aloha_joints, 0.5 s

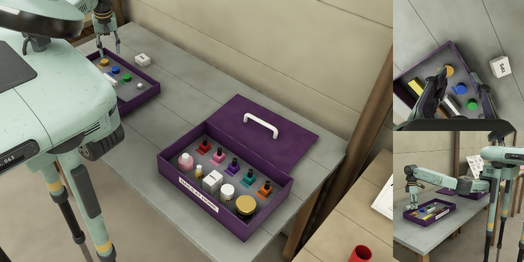R joints -98 101 82 84 80 99 130, 554 466 86, 1 2 -100, 88 -47 0, 50. Torso joints 573. Base. Camera -52 -684 914, 48 51 -71, 74 -68 1
[-1.706, 1.771, 1.427, 1.466, 1.403, 1.721, 2.277, 0.42, 0.573, 0.000, 0.000, 0.000]

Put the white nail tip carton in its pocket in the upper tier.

[-1.524, 1.808, 1.480, 1.439, 1.442, 1.672, 1.810, 0.50, 0.573, 0.000, 0.000, 0.000]
